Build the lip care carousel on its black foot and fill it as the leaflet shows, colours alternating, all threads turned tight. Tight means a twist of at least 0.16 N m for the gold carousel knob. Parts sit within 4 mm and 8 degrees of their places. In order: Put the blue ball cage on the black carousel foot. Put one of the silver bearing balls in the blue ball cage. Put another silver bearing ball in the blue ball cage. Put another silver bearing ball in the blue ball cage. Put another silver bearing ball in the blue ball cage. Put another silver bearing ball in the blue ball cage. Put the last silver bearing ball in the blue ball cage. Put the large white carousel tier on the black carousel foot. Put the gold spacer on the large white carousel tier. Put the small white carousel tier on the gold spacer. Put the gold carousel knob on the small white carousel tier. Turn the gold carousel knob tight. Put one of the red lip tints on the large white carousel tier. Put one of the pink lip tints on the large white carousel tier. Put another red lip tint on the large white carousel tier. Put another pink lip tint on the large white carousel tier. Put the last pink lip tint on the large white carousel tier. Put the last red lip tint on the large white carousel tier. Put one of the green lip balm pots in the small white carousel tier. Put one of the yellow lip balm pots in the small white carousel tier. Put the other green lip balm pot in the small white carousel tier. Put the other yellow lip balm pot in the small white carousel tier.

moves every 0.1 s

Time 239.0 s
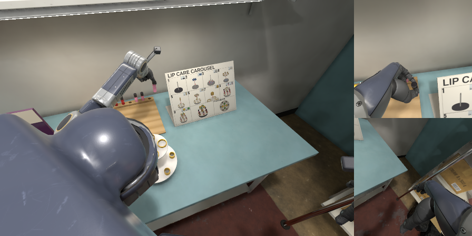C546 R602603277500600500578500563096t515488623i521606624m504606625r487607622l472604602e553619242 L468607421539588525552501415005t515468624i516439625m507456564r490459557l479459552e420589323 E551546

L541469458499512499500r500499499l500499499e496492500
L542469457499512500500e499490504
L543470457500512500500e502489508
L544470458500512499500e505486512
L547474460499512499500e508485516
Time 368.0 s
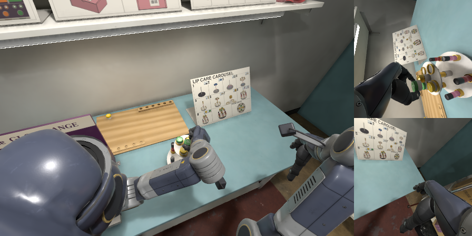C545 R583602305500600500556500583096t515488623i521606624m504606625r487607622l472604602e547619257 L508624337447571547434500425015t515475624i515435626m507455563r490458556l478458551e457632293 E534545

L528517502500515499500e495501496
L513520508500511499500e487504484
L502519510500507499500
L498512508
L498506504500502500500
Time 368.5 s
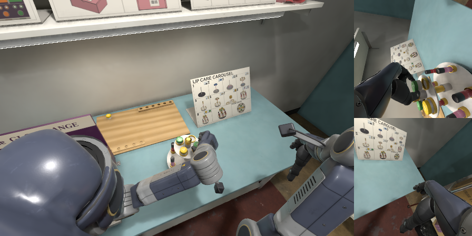C545 R583602305500600500556500583096t515488623i521606624m504606625r487607622l472604602e547619258 L519633340458571557420500441015t515475624i515435626m507455563r490458556l478458551e453634285 E534545

L500502501500501500500
hold
hold
hold
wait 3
L499500499
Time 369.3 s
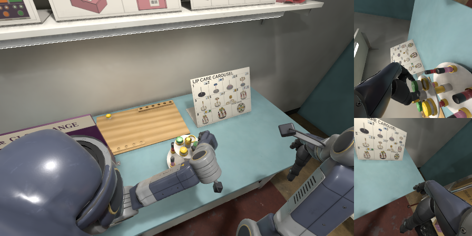C545 R583603305500600500556500583096t515488623i521606624m504606625r487607622l472604602e547619258 L518634341459571557419500441015t515475624i515435626m507455563r490458556l478458551e452634284 E534545

Lt500487497r500499500
L499500499
hold
hold
L499503499499500500500
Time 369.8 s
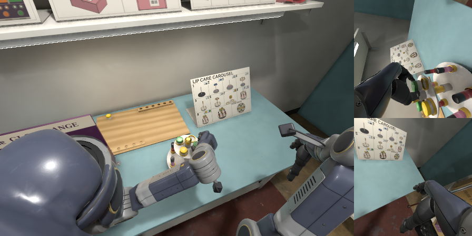C545 R583603305500600500556500583096t515488623i521606624m504606625r487607622l472604602e546619258 L518634341459571557419500441015t515475624i515435626m507455563r490457556l478458551e452634284 E534545

L500508499
L500510500499500500500
L499509499
L499506499
hold
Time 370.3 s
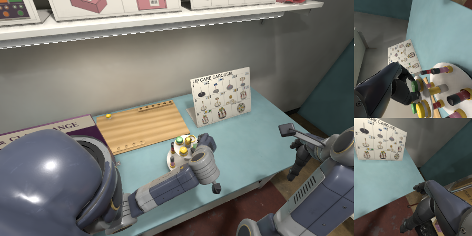C545 R583603305500600500556500583096t515488623i521606624m504606625r487607622l472604602e546619258 L518638341459572556419499441015t515475624i515435626m507455563r490457556l478458551e452635278 E534545

hold
L500500499
hold
hold
hold
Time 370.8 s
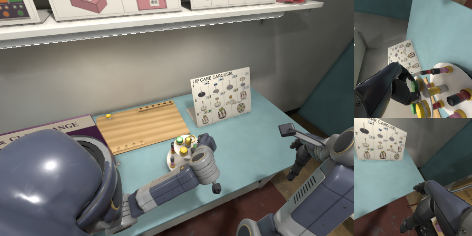C545 R583603305500600500556500583096t515488623i521606624m504606625r487607622l472604602e546619258 L518639341459572556419499441015t514475624i515435626m507455563r490457556l478458551e452635278 E534545

Lt500493498i501507498
Lt501500500i500501500
Lt500501500i500498500
L499499499t500502500i500497500
L499493499t500503500i500496500
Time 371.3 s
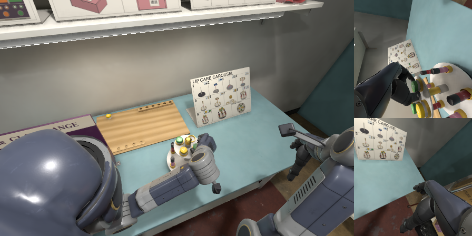C545 R583603305500600500556500583096t515488623i521606624m504606625r487607622l472604602e546619258 L518638341459572556419499441019t515477624i515432626m507455563r490457556l478458551e452635278 E534545

L500487498t500507500i500491500m500501503r500501502l500501501
L504487495t500505500i500493500m500501506r500502504l501502505
L509490492t500502500r500501503l500502503
L519495492m499500506r500501506l501502506
L530500494m499500505
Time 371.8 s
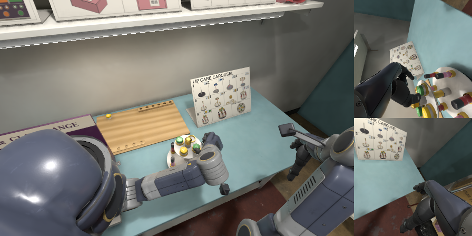C545 R583602305500600500556500583096t515488623i521606624m504606625r487607622l472604602e547619258 L523633339459572556419499441027t515482624i515424626m507456569r490459560l478460555e455633291 E534545

L536505500m500501505r500501505
L535509505r500500502l500500502
L527509506i500501500m500500502r500500502
L517506505
L507503502
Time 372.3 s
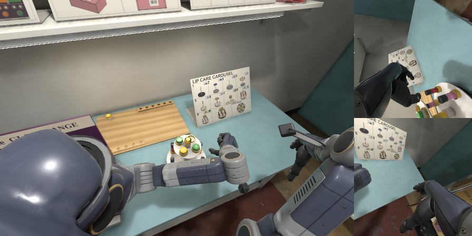C545 R583603305500600500556500583096t515488623i521606624m504606625r487607622l472604602e546619257 L539638341458572556419499441026t515481624i515425626m506456574r490459566l478461559e467627303 E534545

hold
hold
hold
B500500499
B500500490
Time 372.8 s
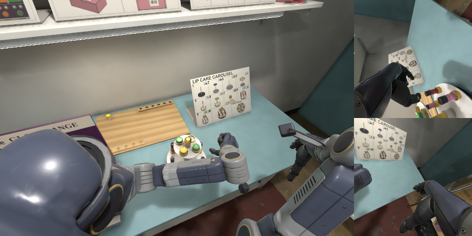C545 R583603305500600500556500583096t515488623i521606624m504606625r487607622l472604602e546619258 L539638341459572556419499441026t515481624i515425626m506456574r490459566l478461559e467627303 E534545

B500500473
B500501456
L501499498500500500500 B500501446
B500500442
B500500445
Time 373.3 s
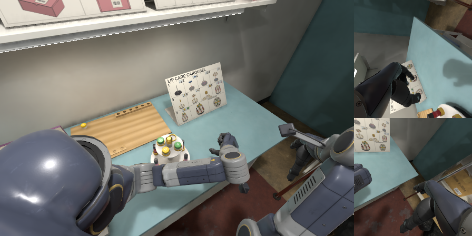C545 R583603305500600500556500583096t515488623i521606624m504606625r487607622l472604602e546619259 L539638341459572556419499441026t515481624i515425626m506456574r490459566l478461559e465627302 E534545

B500500454
B500500470
B500500488
hold
hold
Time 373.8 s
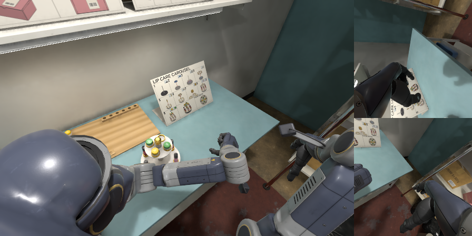C545 R583603305500600500556500583096t515488623i521606624m504606625r487607622l472604602e546619257 L539638341459572556419499441026t515481624i515425626m506456574r490459566l478461559e467627303 E534545

hold
hold
hold
R500502499 L500501499
R499507499e500507500 L499507499e500507501
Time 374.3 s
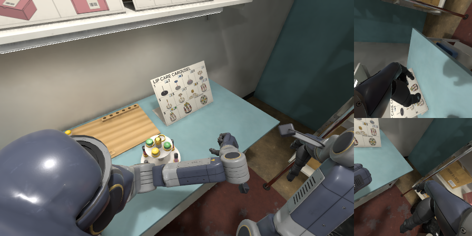C545 R583603305500600500556500583096t515488623i521606624m504606625r487607622l472604602e546619257 L539638341459572556419499441026t515481624i515425626m506456574r490459566l478461559e467627303 E534545

R499514499e500515501 L499515499e501516501
R499520499e500521500 L499521499e501521500
R500525499e500524497 L500525499e499522498
R500525499e500524496 L500524499e499521499
R500521498e500521499 L500520499e500520500
